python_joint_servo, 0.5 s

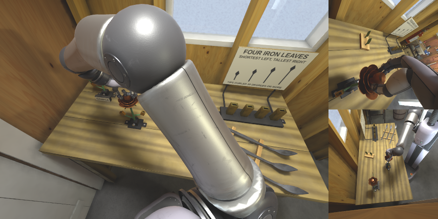R joints 145 -12 16 82 -30 -84 133, 493 -99 1061, -1 1 -100, -24 -97 -1, 29, tips 13 18 104, 19 60 105, 5 60 106, -8 34 54. Torso joints 778. Base. Head -31 53. Camera 115 -38 1443, 52 -31 -80, -51 -86 0
arm.servo_j([2.523, -0.205, 0.278, 1.435, -0.521, -1.466, 2.314])
arm.gripper.move(0.029)
arm.move_thumb(0.013, 0.018, 0.104)
arm.move_index(0.019, 0.060, 0.105)
arm.move_middle(0.005, 0.060, 0.106)
arm.move_ring(-0.008, 0.034, 0.054)
torso.move(0.778)
base.move(0.000, 0.000, 0.000)
head.move(-0.534, 0.919)

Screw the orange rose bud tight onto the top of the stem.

arm.servo_j([2.803, 0.077, 0.377, 1.990, -1.125, -0.726, 1.670])
arm.move_middle(0.005, 0.060, 0.105)
arm.move_ring(-0.008, 0.034, 0.055)
